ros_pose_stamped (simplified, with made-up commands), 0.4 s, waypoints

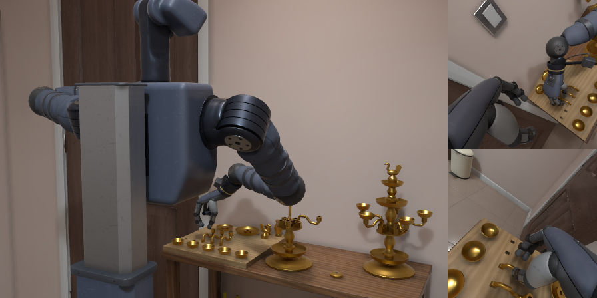R 505 118 77, -8 6 -99, 7 100 6, 19, tips 15 30 125, 24 63 125, 6 64 126, -10 41 66, -21 40 59. L 460 220 343, 0 0 -100, -86 50 0, 47, tips 15 -16 124, 24 -78 126, 7 -77 125, -10 -40 66, -22 -39 59. Base. Camera -876 -654 529, 89 45 -12, 45 -89 0
right_pose: {position: {x: 0.5045, y: 0.1182, z: 0.0773}, orientation: {x: -0.032, y: -0.998, z: -0.029, w: 0.043}}
right_gripper: {position: 0.0188}
right_thumb: {thumb_x: 0.0151, thumb_y: 0.0298, thumb_z: 0.1246}
right_index: {index_x: 0.0240, index_y: 0.0631, index_z: 0.1250}
right_middle: {middle_x: 0.0063, middle_y: 0.0641, middle_z: 0.1255}
right_ring: {ring_x: -0.0097, ring_y: 0.0406, ring_z: 0.0656}
right_little: {little_x: -0.0215, little_y: 0.0395, little_z: 0.0592}
left_pose: {position: {x: 0.4597, y: 0.2201, z: 0.3433}, orientation: {x: 0.498, y: -0.867, z: -0.001, w: 0.001}}
left_gripper: {position: 0.0470}
left_thumb: {thumb_x: 0.0145, thumb_y: -0.0155, thumb_z: 0.1243}
left_index: {index_x: 0.0243, index_y: -0.0778, index_z: 0.1257}
left_middle: {middle_x: 0.0065, middle_y: -0.0774, middle_z: 0.1252}
left_ring: {ring_x: -0.0096, ring_y: -0.0403, ring_z: 0.0657}
left_little: {little_x: -0.0216, little_y: -0.0393, little_z: 0.0592}
base: {forward: 0.0000, left: 0.0000, turn_left: 0.000}

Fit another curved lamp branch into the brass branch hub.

right_pose: {position: {x: 0.5041, y: 0.1170, z: 0.0465}, orientation: {x: -0.037, y: -0.998, z: -0.029, w: 0.042}}
right_gripper: {position: 0.0191}
right_thumb: {thumb_x: 0.0152, thumb_y: 0.0296, thumb_z: 0.1247}
right_index: {index_x: 0.0240, index_y: 0.0639, index_z: 0.1250}
right_ring: {ring_x: -0.0097, ring_y: 0.0407, ring_z: 0.0648}
right_little: {little_x: -0.0211, little_y: 0.0394, little_z: 0.0586}
left_middle: {middle_x: 0.0066, middle_y: -0.0774, middle_z: 0.1252}
left_ring: {ring_x: -0.0096, ring_y: -0.0402, ring_z: 0.0651}
left_little: {little_x: -0.0215, little_y: -0.0393, little_z: 0.0592}
base: {forward: 0.0000, left: 0.0000, turn_left: 0.001}
